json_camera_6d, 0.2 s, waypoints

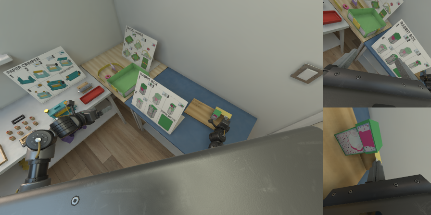R 469 82 894, 58 -50 64, 18 -69 -70, 0. L -348 7 699, 31 -36 88, 93 -8 -36, 110. Camera 1626, 0 -52 -85
{"right": {"position": [0.469, 0.082, 0.894], "rotation": [-0.792, -0.523, 0.314, 0.177, -0.689, -0.703], "gripper": 0.000}, "left": {"position": [-0.348, 0.007, 0.699], "rotation": [-0.198, -0.929, -0.314, 0.930, -0.077, -0.359], "gripper": 0.110}}

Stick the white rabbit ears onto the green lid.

{"right": {"position": [0.469, 0.083, 0.894], "rotation": [-0.793, -0.523, 0.314, 0.181, -0.693, -0.698], "gripper": 0.000}, "left": {"position": [-0.347, 0.007, 0.699], "rotation": [-0.198, -0.929, -0.313, 0.930, -0.078, -0.358], "gripper": 0.110}}
